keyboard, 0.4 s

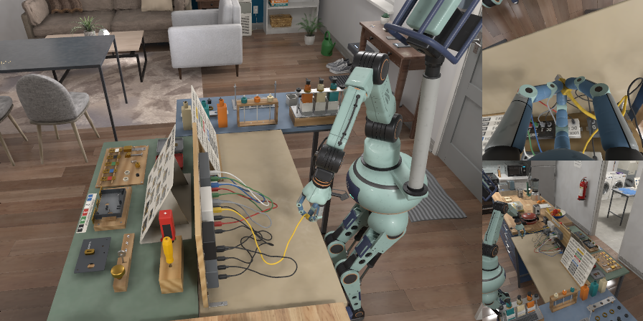R 218 955 1047, -17 98 7, -63 -5 -77, 8, tips 0 -8 145, 13 6 146, -12 5 146. Base. Camera 1965, -1 57 82, 100 2 0

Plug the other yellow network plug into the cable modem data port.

> a39 r22 s25 i10 q25 l5 x8 index -1 0 -1
